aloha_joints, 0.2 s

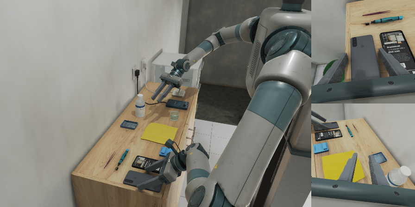R joints 54 66 -88 118 -109 15 -12, 539 -190 168, 41 71 -57, 87 -50 0, 34. L joints 32 51 -93 123 -20 -73 -83, 473 239 21, 74 -2 -67, -2 -100 0, 88. Torso joints 792. Base. Camera 283 878 726, 21 -86 -47, -97 -25 3
[0.555, 0.895, -1.627, 2.155, -0.345, -1.270, -1.447, 0.69, 0.935, 1.149, -1.537, 2.052, -1.900, 0.258, -0.207, 0.26, 0.792, 0.000, 0.000, 0.000]

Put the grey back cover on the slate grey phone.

[0.554, 0.896, -1.628, 2.154, -0.346, -1.269, -1.446, 0.65, 0.935, 1.149, -1.537, 2.052, -1.900, 0.258, -0.207, 0.26, 0.792, 0.000, 0.000, 0.000]
